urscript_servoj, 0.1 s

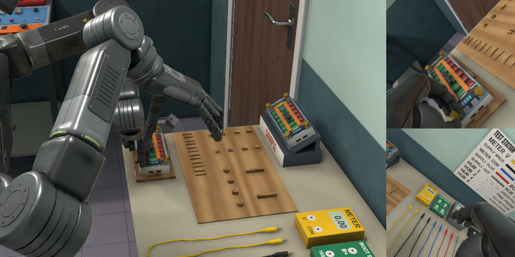R joints 126 56 -76 114 -91 99 -123, 435 -230 357, 0 0 -100, 100 0 0, 96, tips 15 -12 123, 21 106 124, 4 106 125, -13 107 122, -28 104 102. L joints 109 20 -115 116 86 -103 171, 395 140 52, 0 0 -100, -22 -98 0, 10, tips 15 -35 125, 23 -60 125, 6 -59 125, -10 -40 66, -22 -39 60. Torso joints 218. Base. Camera 300 -1028 856, 16 84 -52, 98 -19 0
servoj([2.1980, 0.9818, -1.3260, 1.9937, -1.5854, 1.7208, -2.1403]) # right
rq_move(0) # right
set_thumb([0.015, -0.012, 0.123]) # right
set_index([0.021, 0.106, 0.124]) # right
set_middle([0.004, 0.106, 0.125]) # right
set_ring([-0.013, 0.107, 0.122]) # right
set_little([-0.028, 0.104, 0.102]) # right
servoj([1.8988, 0.3572, -2.0041, 2.0296, 1.4966, -1.8005, 2.9857]) # left
rq_move(229) # left
set_thumb([0.015, -0.035, 0.125]) # left
set_index([0.023, -0.060, 0.125]) # left
set_middle([0.006, -0.059, 0.125]) # left
set_ring([-0.010, -0.040, 0.066]) # left
set_little([-0.022, -0.039, 0.060]) # left
set_torso([0.218])
set_base([0.000, 0.000, 0.0000])

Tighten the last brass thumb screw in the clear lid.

servoj([1.8987, 0.3581, -2.0045, 2.0302, 1.4961, -1.8002, 2.9852]) # left
rq_move(255) # left
set_thumb([0.018, -0.059, 0.115]) # left
set_index([0.021, -0.050, 0.121]) # left
set_middle([0.005, -0.050, 0.121]) # left
set_ring([-0.010, -0.040, 0.063]) # left
set_little([-0.021, -0.039, 0.058]) # left
set_base([0.000, 0.000, 0.0002])
